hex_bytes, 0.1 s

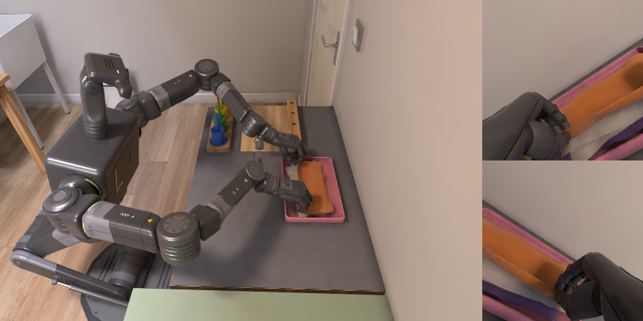R 162 851 732, 32 95 6, 95 -31 -8, 0, tips 15 46 121, 22 59 125, 4 57 124, -13 54 122, -27 56 109. L 173 851 930, 30 95 -10, -95 31 3, 0, tips 16 -44 122, 21 -58 125, 3 -57 125, -12 -52 122, -27 -54 109. Base. Camera 891, -2 67 74, 100 4 0

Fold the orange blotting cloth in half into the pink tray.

7FB7F780881F806805FFF8008008008008008008008008008008008008008008008028098047ED7F7801FED800800800800800800800800800800800800800800800800800800
